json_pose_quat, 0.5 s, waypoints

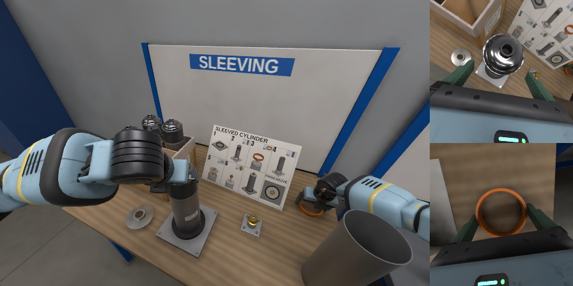R 605 -433 737, 25 -9 -96, -32 -95 1, 101. L 484 111 1044, 56 -3 -83, -4 -100 1, 110. Base. Camera 183 0 1370, 82 0 -57, 0 -100 0
{"right": {"position": [0.605, -0.433, 0.737], "rotation": [0.024, 0.978, -0.161, 0.130], "gripper": 0.101}, "left": {"position": [0.484, 0.111, 1.044], "rotation": [0.011, 0.955, -0.018, 0.295], "gripper": 0.110}, "base": [0.000, 0.000, 0.000]}

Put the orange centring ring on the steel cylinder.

{"right": {"position": [0.604, -0.433, 0.766], "rotation": [0.024, 0.978, -0.161, 0.131], "gripper": 0.091}}
